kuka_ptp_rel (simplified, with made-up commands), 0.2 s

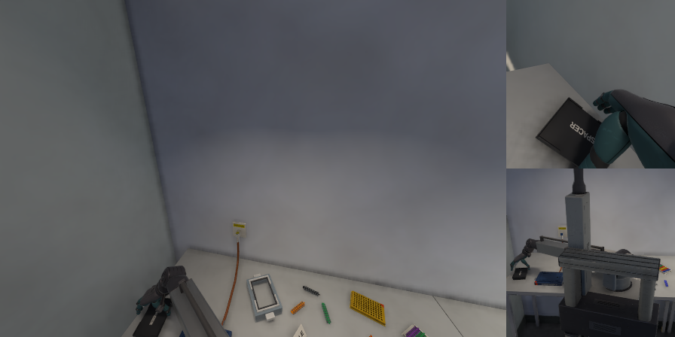R joints -68 83 282 30 -58 -55, 279 798 56, 0 -1 -100, -38 92 0, 93, tips 15 -17 118, 21 111 115, 4 113 119, -13 113 115, -28 108 94. Torso joints 705. Base. Camera 37 215 877, 85 41 -34, 43 -90 0

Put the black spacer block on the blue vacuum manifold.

PTP_REL {A1 -0.10, A2 -0.33, A3 1.7, A4 0.06, A5 0.33, A6 -0.09}
